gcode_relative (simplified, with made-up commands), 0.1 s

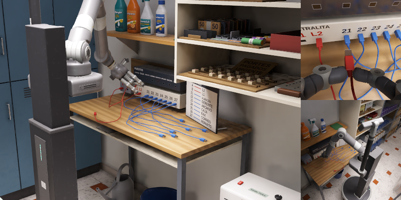R 598 245 941, 63 -22 -74, -24 -97 9, 7, tips 0 -18 158, 30 95 176, 0 13 161, -30 95 176. Camera -931 -1673 1544, 63 72 -27, 75 -66 0

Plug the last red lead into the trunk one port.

G91 G1 X5.9 Y21.3 Z-5.0 A-0.2 B-0.9 C1.4 S0.0
M100 (middle) 0.0 -2.0 -1.0
